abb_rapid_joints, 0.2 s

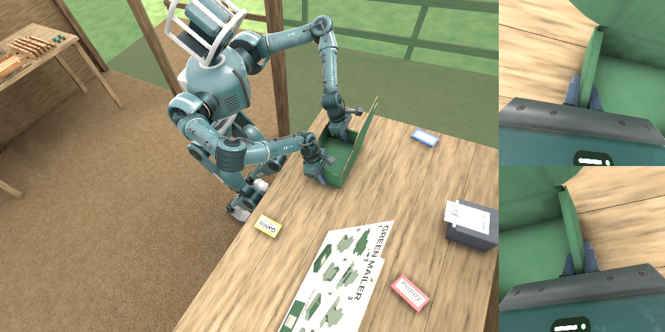R joints 105 24 -122 98 73 -57 82, 540 -104 822, 42 -2 -91, -1 -100 2, 10. L joints 106 26 -125 97 74 -55 77, 549 127 821, 42 3 -91, -2 -100 -4, 11. Torso joints 306. Base. Camera 707 -668 1744, -41 43 -80, 84 51 -16
T_ROB_R: MoveAbsJ [104.6,23.8,-122.5,97.6,73.5,-57.2,81.7], vmax, fine, tool0;
T_ROB_R: g_MoveTo 9.8;
T_ROB_L: MoveAbsJ [105.7,26.1,-124.6,96.9,74.5,-55.0,76.8], vmax, fine, tool0;
T_ROB_L: g_MoveTo 11.3;
Set_torso [305.6];
Set_base [0.0,0.0,0.0];

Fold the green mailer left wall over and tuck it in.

T_ROB_R: MoveAbsJ [104.2,23.4,-123.2,97.7,71.6,-57.2,83.3], vmax, fine, tool0;
T_ROB_R: g_MoveTo 9.1;
T_ROB_L: MoveAbsJ [103.9,24.3,-125.8,95.7,72.1,-54.5,78.4], vmax, fine, tool0;
T_ROB_L: g_MoveTo 9.2;
Set_torso [303.6];
